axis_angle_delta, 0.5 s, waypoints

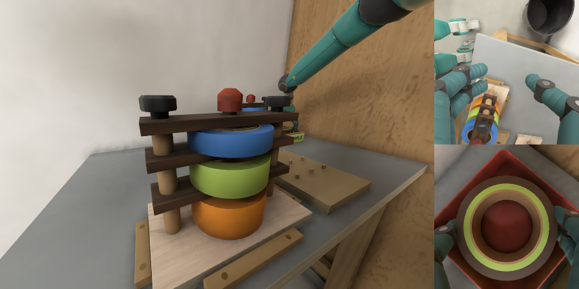R 437 -801 859, 19 -48 -86, -92 -39 1, 104, tips 0 -62 146, 12 58 147, -12 59 147. L 386 50 1088, 0 1 -100, 100 -8 0, 44, tips 0 31 145, 12 -30 146, -12 -30 147. Base. Head -46 18. Camera 168 -67 1009, 66 -68 -31, -72 -70 0

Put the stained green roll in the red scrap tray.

right position: 0.0 0.0 -0.5; gripper: 10.3; thumb: 0.0 -0.1 0.0; index: 0.0 0.1 0.0; middle: 0.0 0.1 0.0
left position: 0.0 0.0 0.0; gripper: 4.5; thumb: 0.0 0.0 0.0; index: 0.0 0.0 0.0; middle: 0.0 0.0 0.0
base: 0.0 0.0 0.0
